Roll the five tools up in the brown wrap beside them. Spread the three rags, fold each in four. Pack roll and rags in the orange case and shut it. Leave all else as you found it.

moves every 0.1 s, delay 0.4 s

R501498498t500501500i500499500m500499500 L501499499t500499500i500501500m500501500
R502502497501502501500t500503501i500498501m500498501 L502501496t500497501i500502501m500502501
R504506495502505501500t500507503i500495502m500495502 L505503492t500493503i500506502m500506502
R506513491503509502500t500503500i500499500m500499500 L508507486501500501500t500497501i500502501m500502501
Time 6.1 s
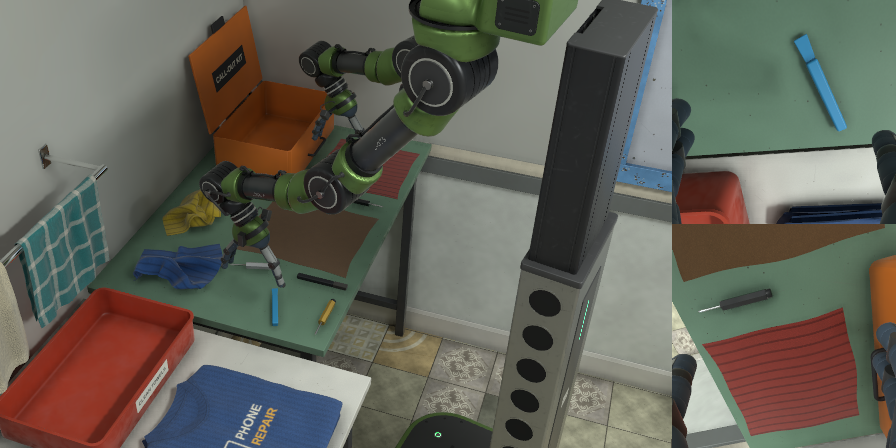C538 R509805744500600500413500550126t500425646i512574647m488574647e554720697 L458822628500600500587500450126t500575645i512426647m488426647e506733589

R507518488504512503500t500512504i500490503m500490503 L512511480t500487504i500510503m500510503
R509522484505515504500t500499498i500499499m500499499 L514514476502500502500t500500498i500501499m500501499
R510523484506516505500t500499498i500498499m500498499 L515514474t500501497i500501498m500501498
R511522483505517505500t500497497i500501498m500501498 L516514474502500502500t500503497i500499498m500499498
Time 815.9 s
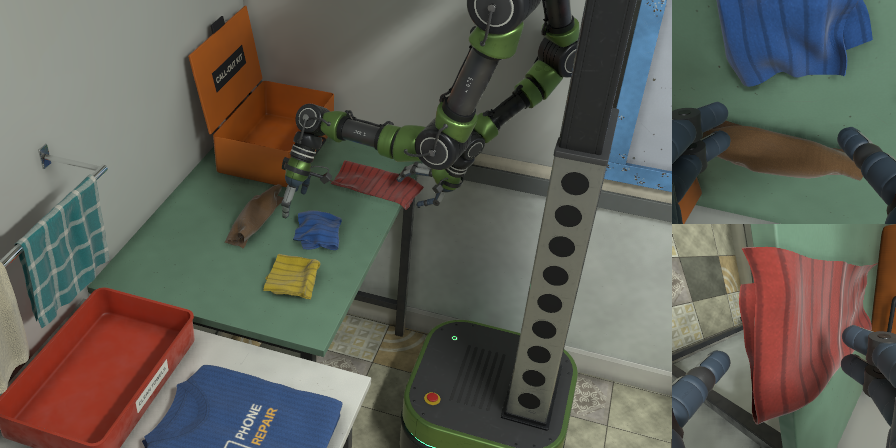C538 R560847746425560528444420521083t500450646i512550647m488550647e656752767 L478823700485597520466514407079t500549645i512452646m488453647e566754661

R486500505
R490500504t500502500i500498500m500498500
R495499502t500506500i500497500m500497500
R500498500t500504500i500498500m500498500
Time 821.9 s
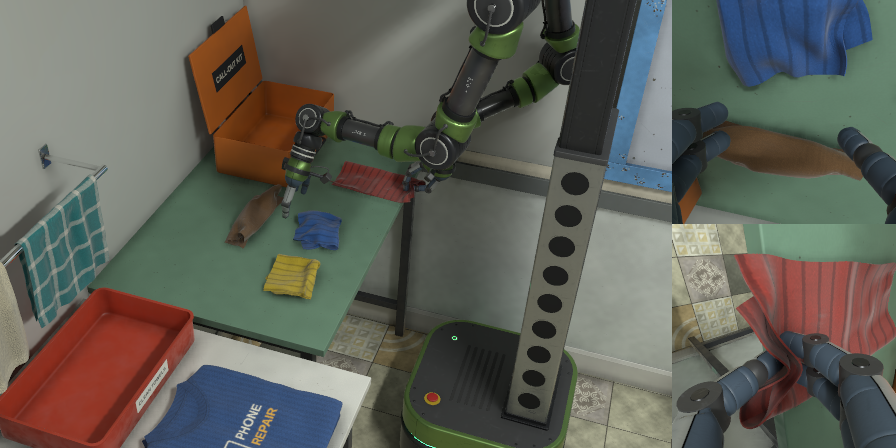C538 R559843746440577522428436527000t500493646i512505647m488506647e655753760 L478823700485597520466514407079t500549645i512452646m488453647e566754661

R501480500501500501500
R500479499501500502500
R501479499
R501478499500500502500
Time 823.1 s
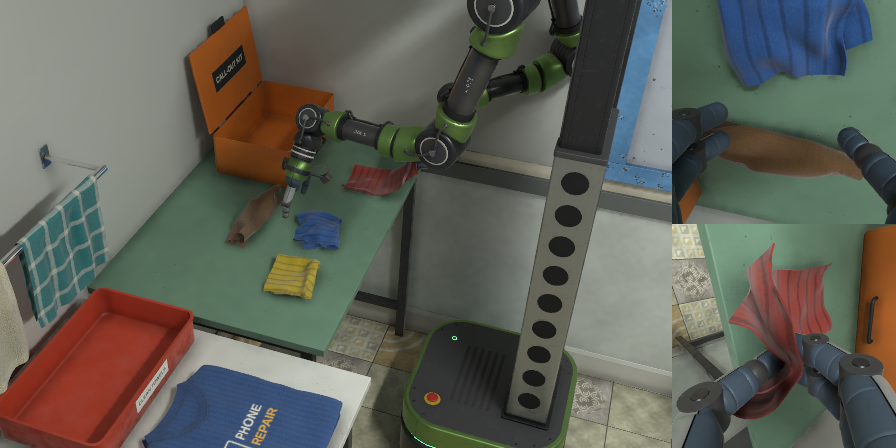C538 R559822746436573523432432525000t500493646i512505647m488506647e663749764 L478823700485597520466514407079t500549645i512452646m488453647e566754661

R503477498
R503477499501500502500
R503477499
R505478500501500502500
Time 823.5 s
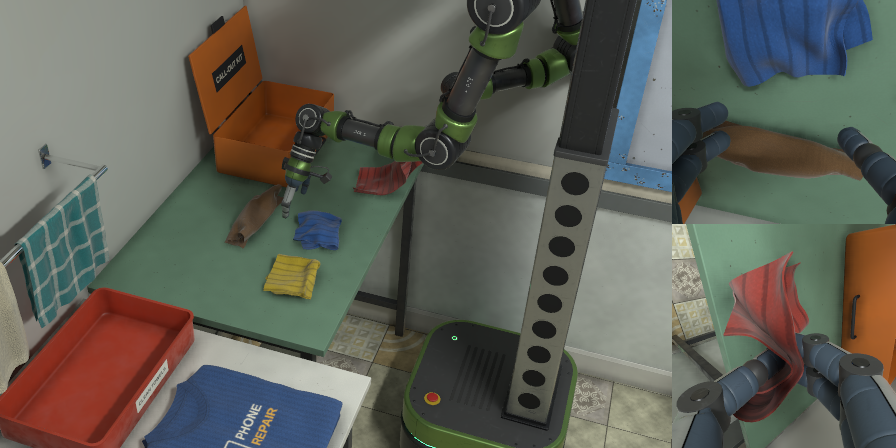C538 R560815746435572524432431525000t500493646i512505647m488506647e665748765 L478823700485597520466514407079t500549645i512452646m488453647e566754661

R506479501
R507480502500500502500
R507481504
R508482505500500501500
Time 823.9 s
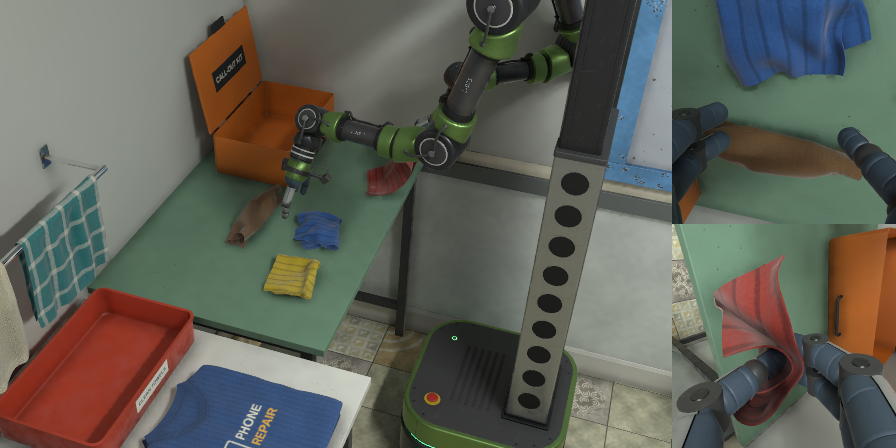C538 R560806745433571525434429524000t500493646i512505647m488506647e666747767 L478823699485597520466514407079t500549645i512452646m488453647e566754661

R510484505501500501500
R504502505499500500500 B500500500
B500500500
R504505505499500500500
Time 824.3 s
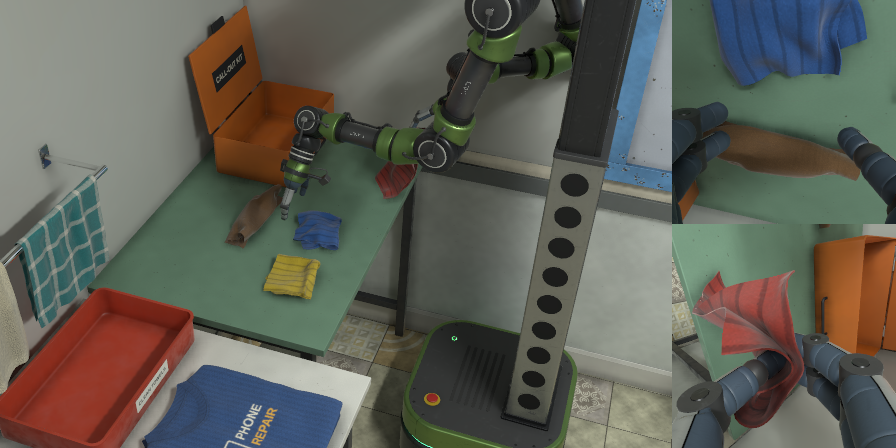C538 R559798744432569525436427524000t500493646i512505647m488506647e667747768 L477824698486597521466515407079t500549645i512452646m488453647e566755661

hold
hold
R504499503
hold
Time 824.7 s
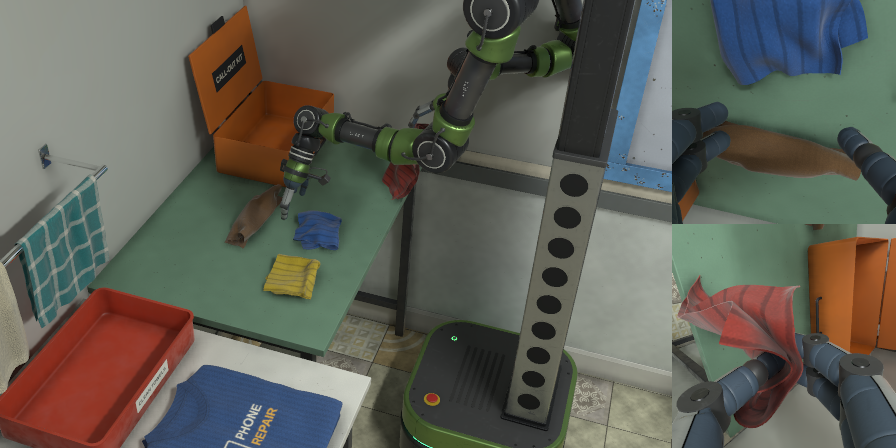C538 R559796743431568525436427524000t500493646i512505647m488506647e668746768 L477823698486597521466515407079t500549645i512452646m488453647e566754661

hold
hold
hold
hold
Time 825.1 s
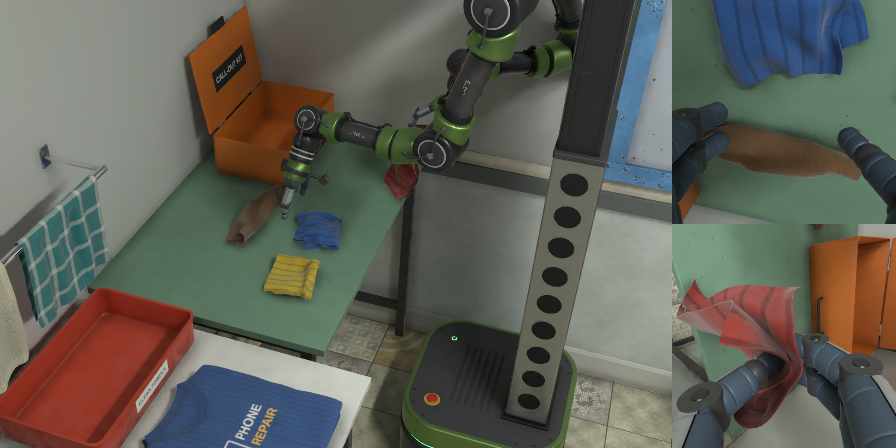C538 R559797744432569525436427525000t500493646i512505647m488506647e668746768 L477823699486597521466515407079t500549645i512452646m488453647e566754661

R503500504
hold
hold
hold
hold
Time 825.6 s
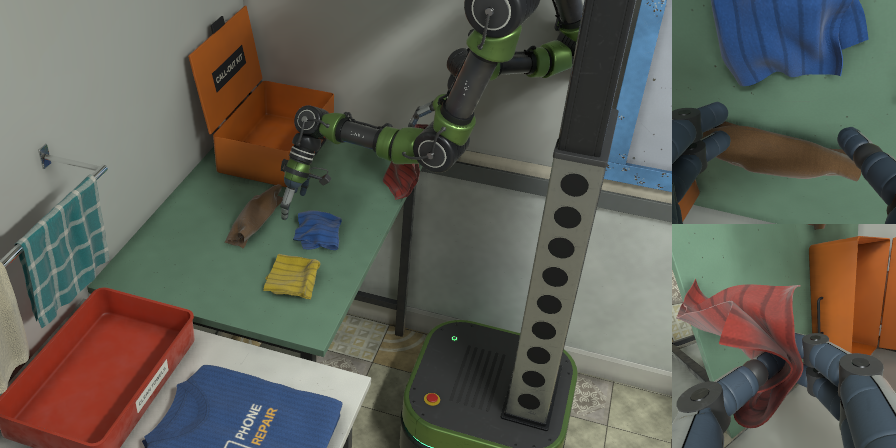C538 R559796744432569525436427525000t500493646i512505647m488506647e667746768 L478824698486597521466515407079t500549645i512452646m488453647e566754661

R501500508500500500500
R499500512500500499500
R497500515
R496499514500500499500
R495499512500500499500
R495499512
